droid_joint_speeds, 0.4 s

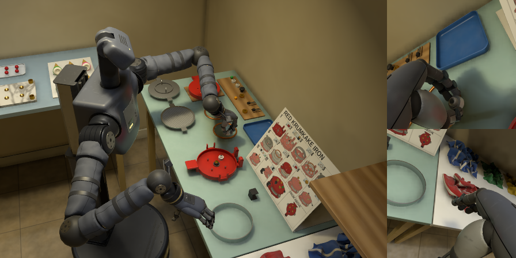R joints 14 73 14 120 77 -87 16, 450 -400 213, 0 0 -100, 99 17 0, 96, tips 15 -12 123, 21 106 124, 4 106 125, -13 107 122, -28 104 102. L joints 89 44 -99 118 53 -100 119, 508 216 77, 0 0 -100, -70 -72 0, 15, tips 15 -31 124, 24 -60 125, 6 -61 125, -10 -42 56, -22 -42 51. Torso joints 687. Base. Camera 559 -1180 1295, -11 74 -66, 98 18 4

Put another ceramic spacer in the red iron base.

[-0.02, -0.02, 0.02, 0.01, -0.02, 0.00, -0.01, 0.00, 0.000, 0.000, 0.000, 0.000, 0.000, 0.000, 0.000, 0.000, 0.000, 0.000, 0.000, 0.000, 0.000, 0.000, 0.000, 0.11, -0.73, -0.09, -0.36, 0.25, -0.11, 0.34, 1.00, 0.000, 0.000, 0.000, 0.000, 0.000, 0.000, 0.000, 0.000, 0.000, 0.000, 0.000, 0.000, 0.000, 0.000, 0.000, 0.006, 0.000, 0.000, 0.000]
